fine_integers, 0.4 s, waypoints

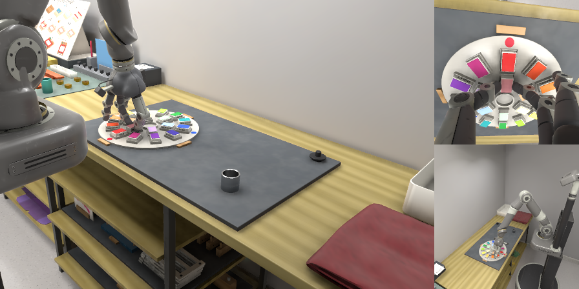R 500 215 52, 16 5 -99, 5 100 6, 21, tips 0 -23 175, 30 100 175, 0 21 177, -30 102 174. Base. Camera -212 -668 492, 72 56 -41, 63 -78 4
50024,21489,5151,820,29766,829,2076,0,-2288,17497,3034,9965,17480,0,2118,17722,-3034,10208,17391,0,0,0

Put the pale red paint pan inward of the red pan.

50052,21474,4752,825,29760,829,587,0,-1442,17216,3034,9938,17495,0,909,17319,-3034,10878,16902,7,0,0
